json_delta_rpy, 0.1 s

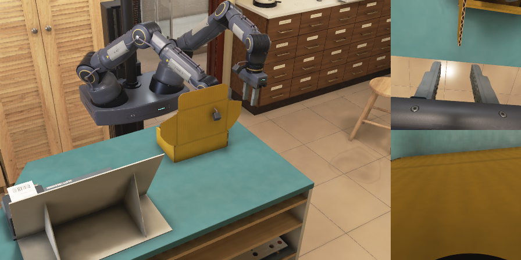R 535 90 909, 0 0 -100, 2 -100 0, 54. L 589 246 1068, -1 -5 -100, -100 -6 1, 39. Base. Camera 1795 -643 1884, -74 40 -54, 47 88 2

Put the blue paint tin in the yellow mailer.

{"right": {"position": {"x": 0.0, "y": 0.0, "z": -1.9}, "rotation": {"roll": 0.3, "pitch": 0.3, "yaw": 0.0}, "grip": 0.63}}
